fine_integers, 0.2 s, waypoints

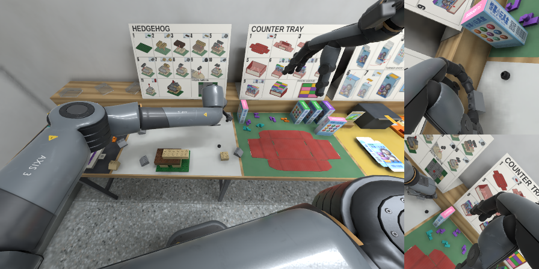R 400 -377 305, 0 0 -100, 100 1 0, 96, tips 17 -13 122, 29 106 123, 6 107 125, -18 107 121. L 602 -207 43, 27 16 -95, -66 74 -7, 14, tips 16 -24 108, 26 -66 110, 6 -44 69, -13 -41 60. Head -14 51. Camera 124 -19 497, 61 -15 -77, -24 -97 0
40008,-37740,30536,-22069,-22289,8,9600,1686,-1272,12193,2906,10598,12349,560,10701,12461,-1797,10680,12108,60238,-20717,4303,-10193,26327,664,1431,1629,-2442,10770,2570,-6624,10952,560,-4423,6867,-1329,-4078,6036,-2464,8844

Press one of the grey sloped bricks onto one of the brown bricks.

39990,-37708,30557,-22073,-22294,12,9600,1682,-1267,12195,2905,10593,12351,560,10697,12462,-1797,10676,12109,59051,-18724,7468,-9662,26527,582,0,1880,-3984,10204,2373,-4921,10059,560,-4420,6617,-1326,-4126,5868,-2455,8843
